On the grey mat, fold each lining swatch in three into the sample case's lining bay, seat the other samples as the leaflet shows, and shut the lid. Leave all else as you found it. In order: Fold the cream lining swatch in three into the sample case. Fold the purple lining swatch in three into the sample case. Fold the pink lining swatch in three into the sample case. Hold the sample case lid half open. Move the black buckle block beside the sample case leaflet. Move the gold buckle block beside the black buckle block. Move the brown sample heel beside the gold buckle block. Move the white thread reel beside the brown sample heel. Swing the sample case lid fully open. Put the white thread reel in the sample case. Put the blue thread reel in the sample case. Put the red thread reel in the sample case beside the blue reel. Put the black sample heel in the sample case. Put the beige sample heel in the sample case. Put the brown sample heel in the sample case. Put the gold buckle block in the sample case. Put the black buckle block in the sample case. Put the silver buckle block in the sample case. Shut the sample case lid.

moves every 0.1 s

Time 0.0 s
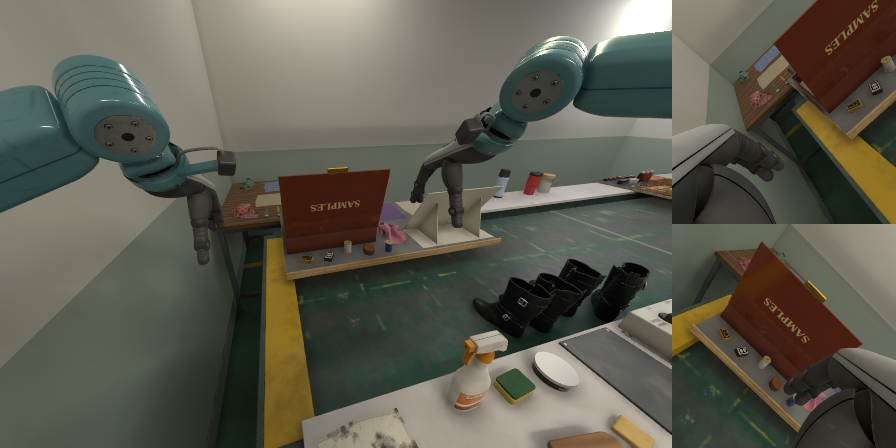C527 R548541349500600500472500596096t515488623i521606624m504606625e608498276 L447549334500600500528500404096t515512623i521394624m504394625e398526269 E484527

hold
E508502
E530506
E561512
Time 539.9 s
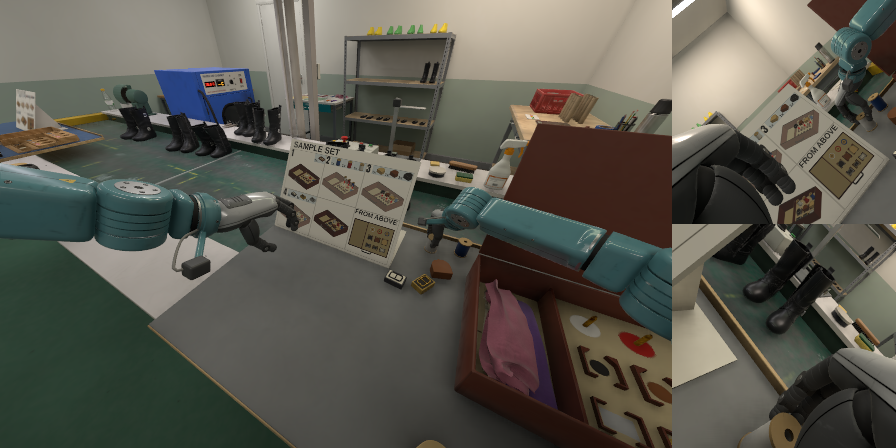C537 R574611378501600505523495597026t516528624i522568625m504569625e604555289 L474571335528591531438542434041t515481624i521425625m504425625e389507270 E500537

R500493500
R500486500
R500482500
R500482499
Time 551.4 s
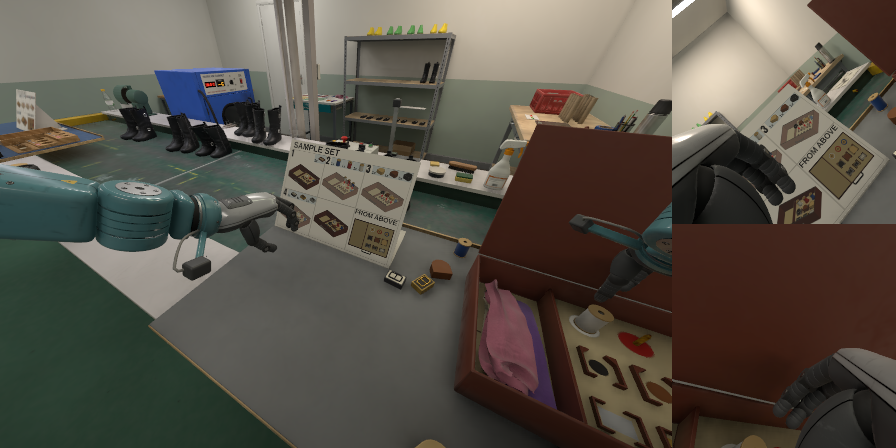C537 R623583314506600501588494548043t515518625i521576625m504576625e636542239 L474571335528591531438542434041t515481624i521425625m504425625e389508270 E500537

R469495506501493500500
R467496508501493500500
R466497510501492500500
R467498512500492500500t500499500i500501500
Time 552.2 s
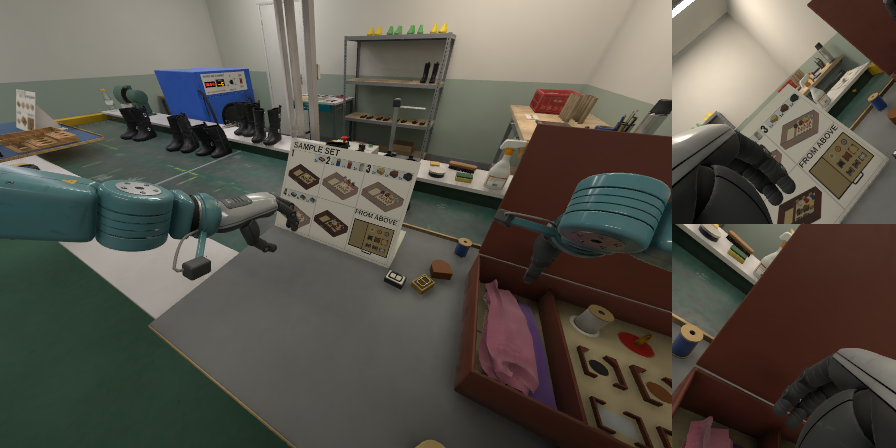C537 R594581325507600504573492568044t515517625i521577625m504577625e629544261 L474571335528591531438542434041t515481624i521425625m504425625e389508270 E500537

R460503527500490498500
R460504529500489498500m500501500
R463505528500489499500
R467505526500490499500t500499500i500501500
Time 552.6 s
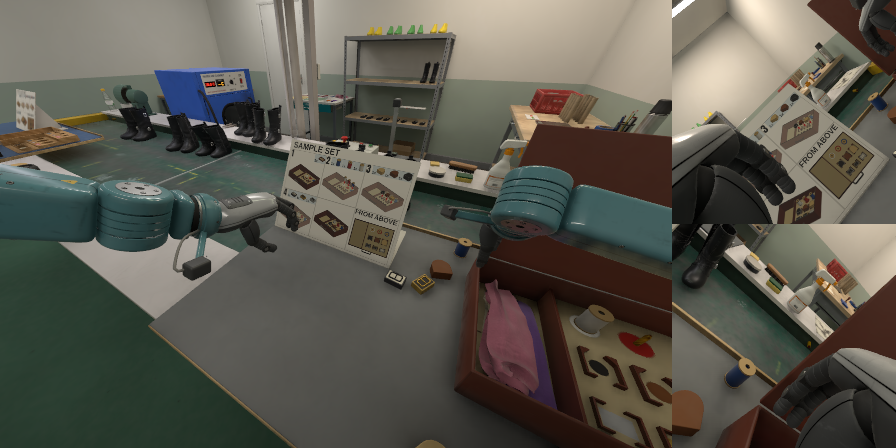C537 R577582337509599505561491578046t515516625i521577625m504578625e619546276 L474571335528591531438542434041t515481624i521425625m504425625e389508270 E500537

R475505523500490499500
R483505520500490499500e489499511
R493506517500492499500e495498505
R501506516501495499500
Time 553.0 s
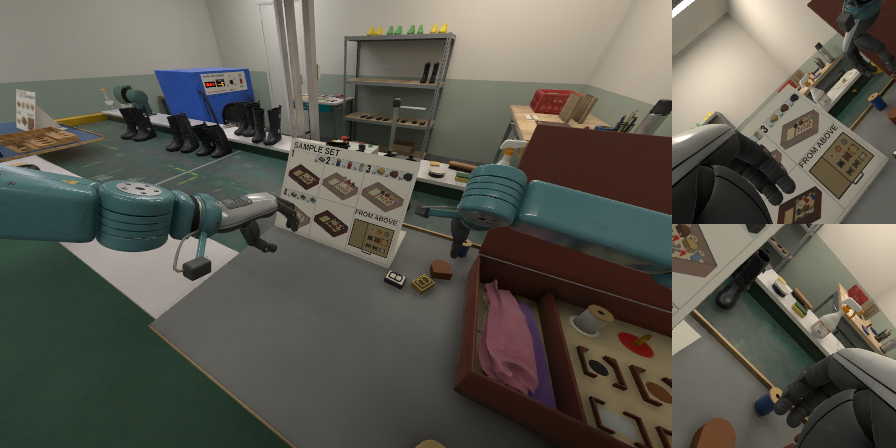C537 R569585346510599505550490586047t515516625i521578625m504578625e614547282 L474571335528591531438542434041t515481624i521425625m504425625e389508270 E500537

R506508518
R508508521500499499500
R509509523
R510510525501499499500
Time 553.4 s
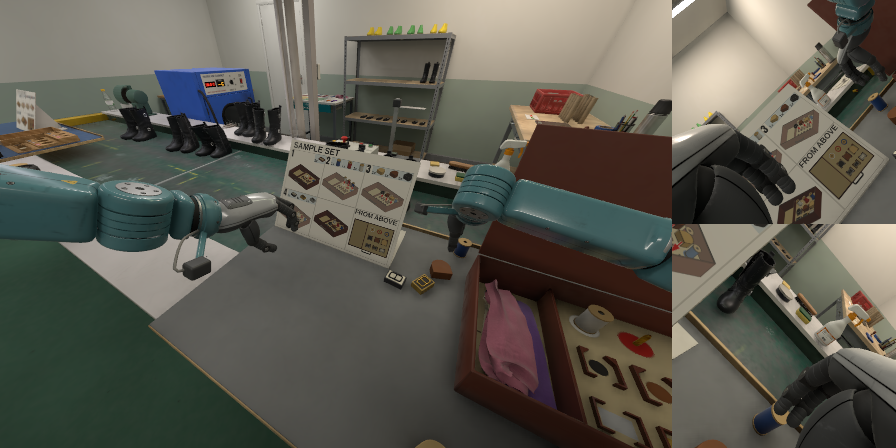C537 R572588355512599506548490587047t515516625i521578625m504578625e612548284 L474571335528591531438542434041t515481624i521425625m504425625e389508270 E500537

R511511525501499499500
R511510524500499499500
R511509522500499499500
R510508520
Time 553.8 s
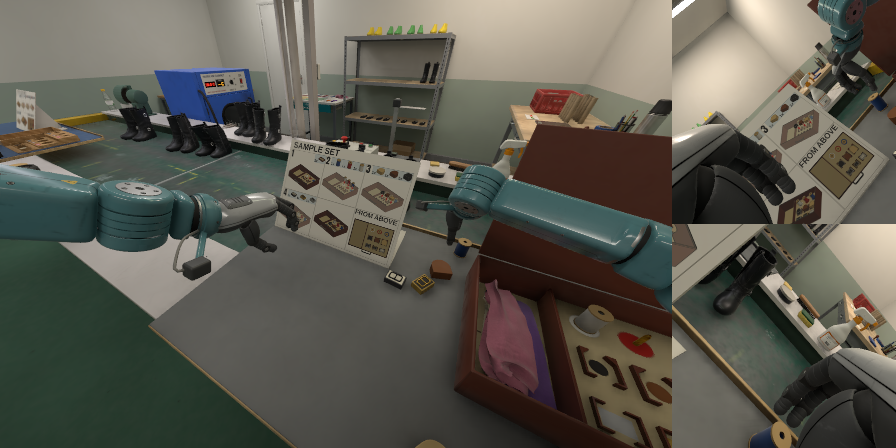C537 R577593365513599506546489588047t515516625i521578625m504578625e609550286 L474571335528591531438542434041t515481624i521425625m504425625e389508270 E500537

R509508517501501499500
R509507514501503499500
R509506510500506498500
R511505507500507498500e493498506
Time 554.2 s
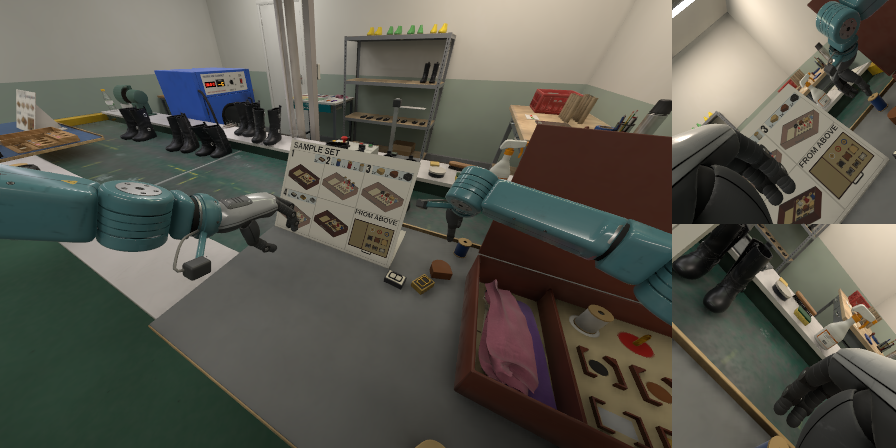C537 R581596371515599505550488586047t515516625i521578625m504578625e606551288 L474571335528591531438542434041t515481624i521425625m504425625e389508270 E500537

R513504505500507499500
R514503504500507499500
R513503503500507498500
R512503503500507498500
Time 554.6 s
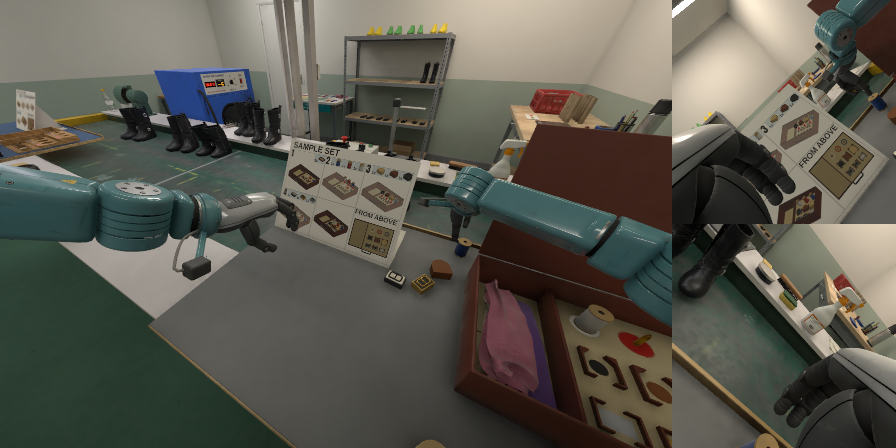C537 R587597373518598503559487580047t515516625i521578625m504578625e604551290 L474571335528591531438542434041t515481624i521425625m504425625e389508270 E500537

R510503502500507499500
R508503502500507499500
R508502502500507499500
R507502502500507500500
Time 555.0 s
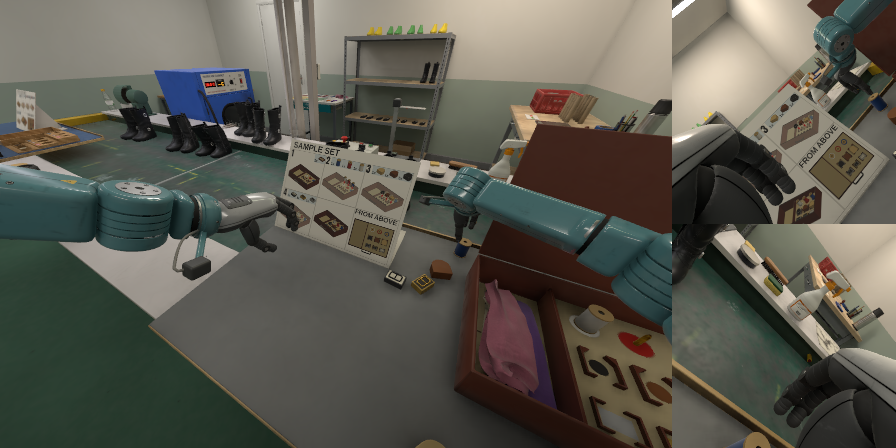C537 R591598374519598501567486573047t515516625i521578625m504578625e602552291 L474571335528591531438542434041t515481624i521425625m504425625e389508270 E500537

R506502502500506500500
R506502501500505499500
R505501501500505499500
R504501501500505500500
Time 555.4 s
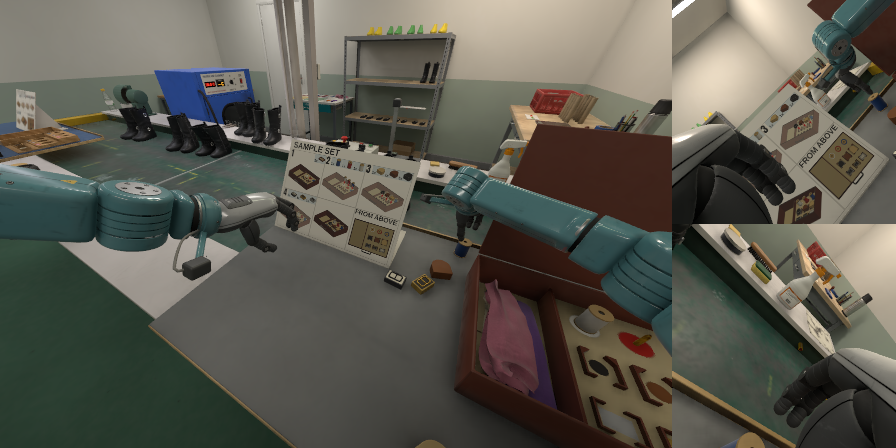C537 R594599375520598499572486567047t515516625i521578625m504578625e600552292 L474571335528591531438542434041t515481624i521425625m504425625e389508270 E500537

R504501500499505500500
R504501500499504499500
hold
R500500500500501500500
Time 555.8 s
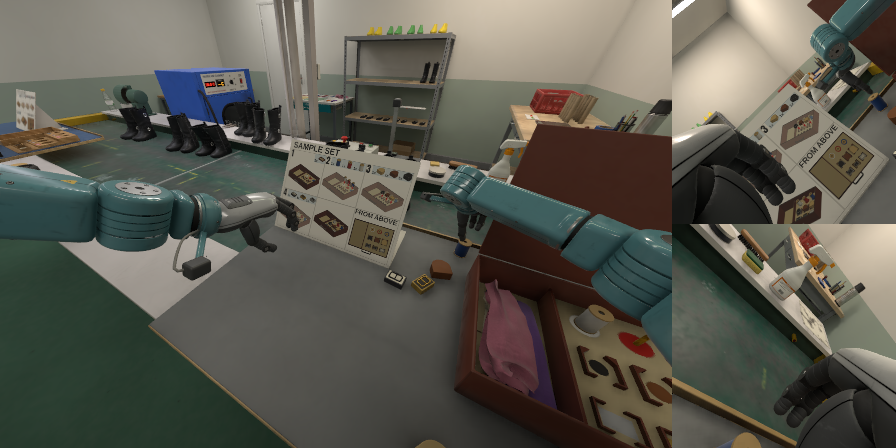C537 R595599375520598497576486563047t515516625i521578625m504578625e598552293 L474571335528591531438542434041t515481624i521425625m504425625e389508270 E500537

R500500500
hold
hold
R500503500500501501500
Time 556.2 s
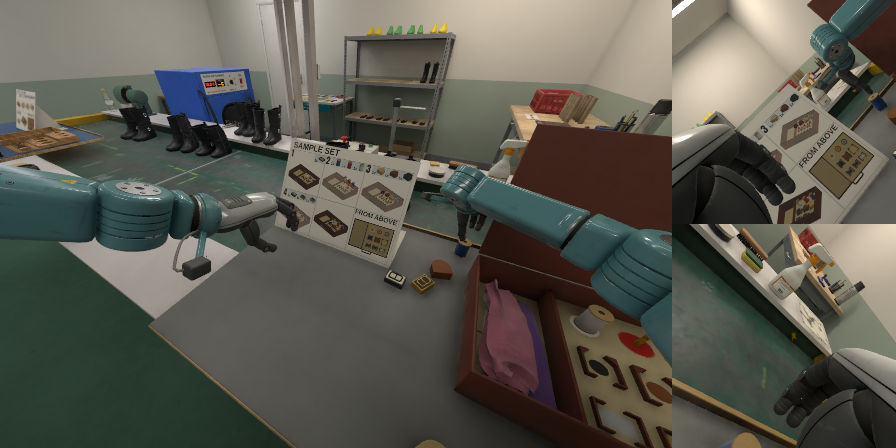C537 R595600375520598497577486563047t515516625i521578625m504578625e598552293 L474571335528591531438542434041t515481624i521425625m504425625e389508270 E500537

R500505500500502502500
R500506500500503502500
R500505500500503502500
R500505500499503503500
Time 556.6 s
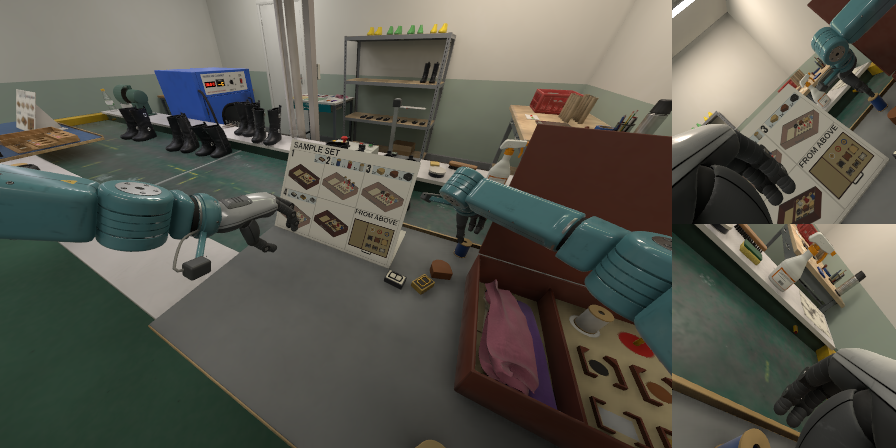C537 R595602375516599496580489560047t515516625i521578625m504578625e597553294 L474571335528591531438542434041t515481624i521425625m504425625e389508270 E500537

R500506500499503503500
R500506500
R500506500
R500505500
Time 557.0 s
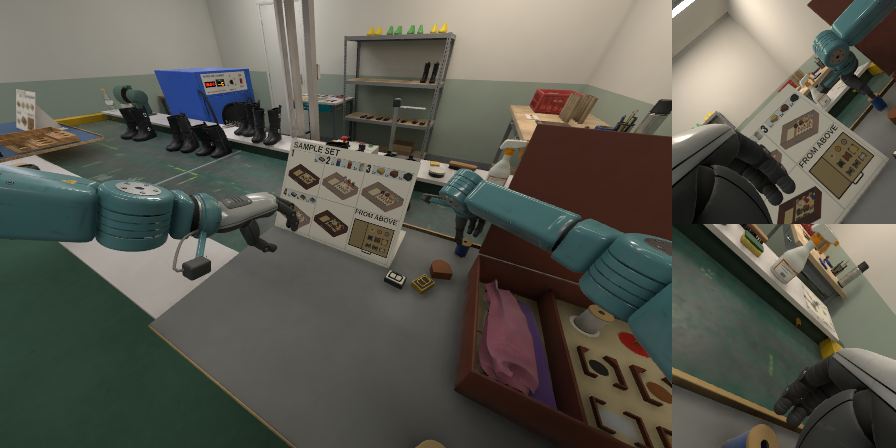C537 R595605375514599495581491558047t515516625i521578625m504578625e596554294 L474571335528591531438542434041t515481624i521425625m504425625e389508270 E500537

R500506500
R500506500
R500506500
R500506500
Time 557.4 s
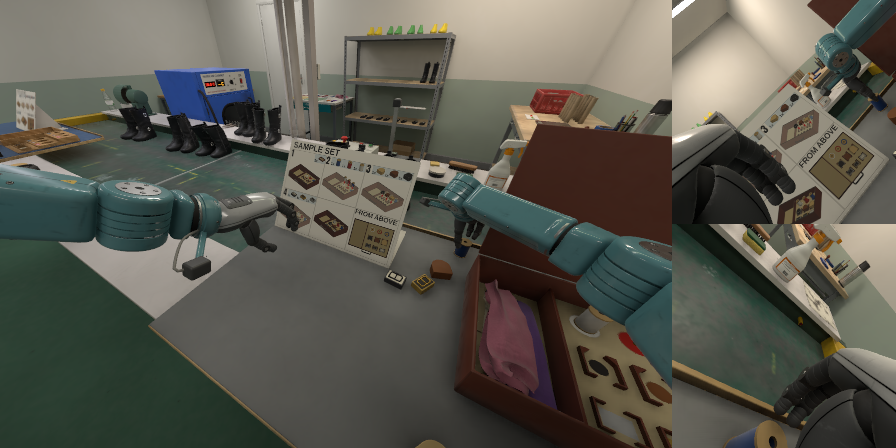C537 R595607375514599495581491558047t515516625i521578625m504578625e595555294 L474571335528591531438542434041t515481624i521425625m504425625e389508270 E500537

R500506500
R500505500
R500505500
R500506500
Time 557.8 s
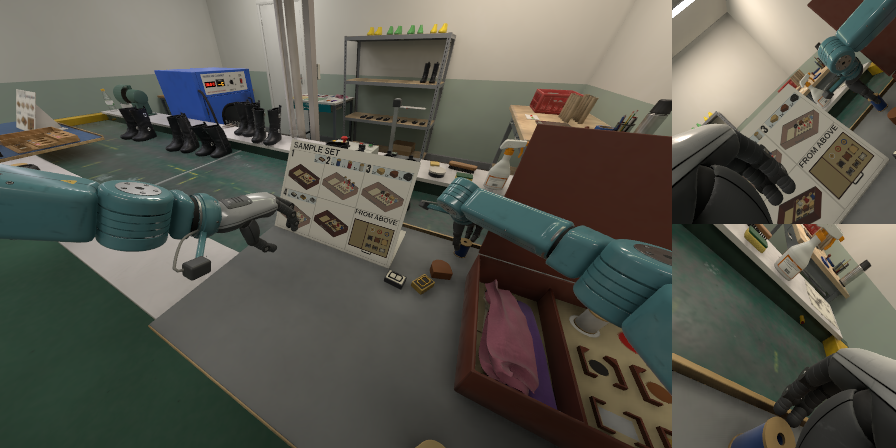C537 R595609375514599495581491558047t515516625i521578625m504578625e595556294 L474571335528591531438542434041t515481624i521425625m504425625e389508270 E500537

R500506500
R500506500
R500504500
hold
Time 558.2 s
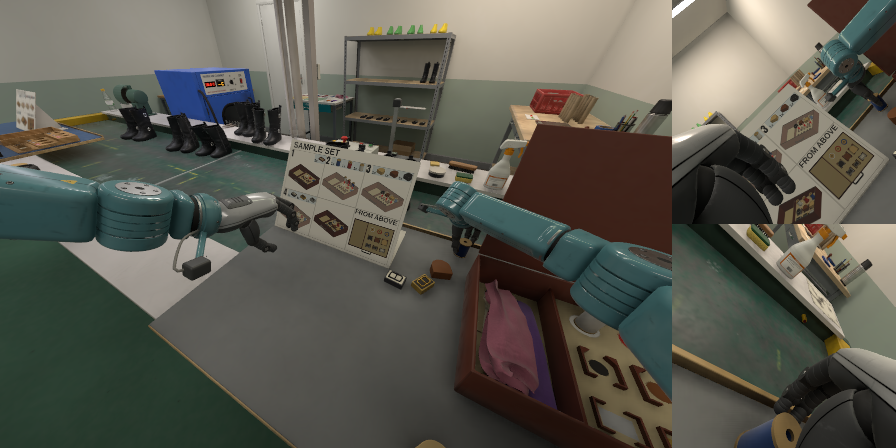C537 R595612375514599495581491558047t515516625i521578625m504578625e594558294 L474571335528591531438542434041t515481624i521425625m504425625e389508270 E500537

hold
Rt500502500i500498500m500498500
Rt501505499m500499500
Rt500503500m500498500
Rt500502500
Rt500507500i500496500m500497500
Rt500501500i500500501m501500500
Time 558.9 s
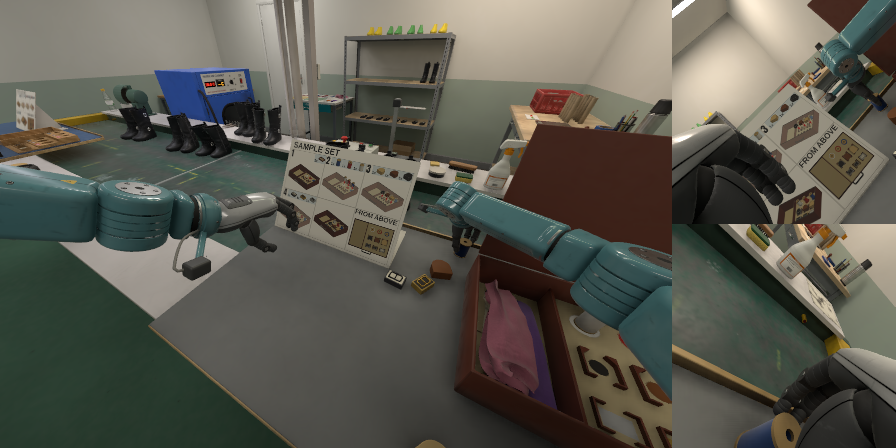C537 R595612375514599495581491558040t515520624i521575625m504575625e594558294 L474571335528591531438542434041t515481624i521425625m504425625e389508270 E500537

Rt500506499i500496500m500498500
Rt500497500i500499500
Rt500500501i500497500m500497500
Rt500501500m501500500
Rt501508499i500495499m500499500
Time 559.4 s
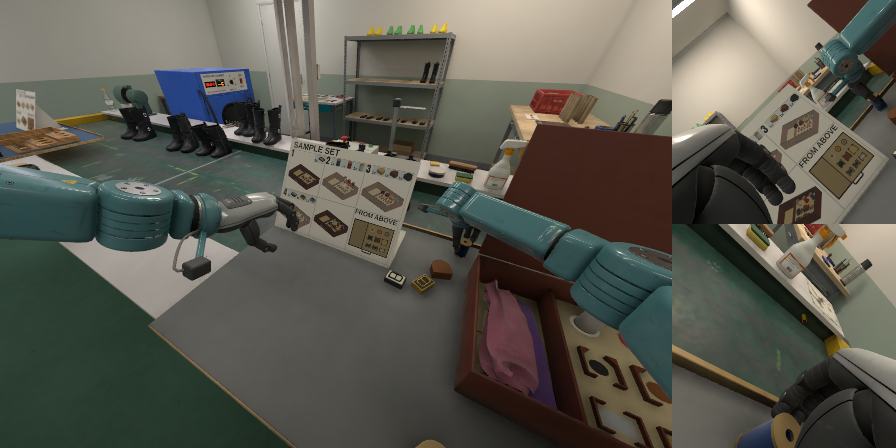C537 R595612375514599495581491558034t515523624i521572626m504573625e595558294 L474571335528591531438542434041t515481624i521425625m504425625e389508270 E500537

Rt500500499i500499500m500499500
Rt500500501i500498500m500497500
Rt500501500m500499500
Rt500508499i500495499m500499500
Rt501515496i500491498m500496499
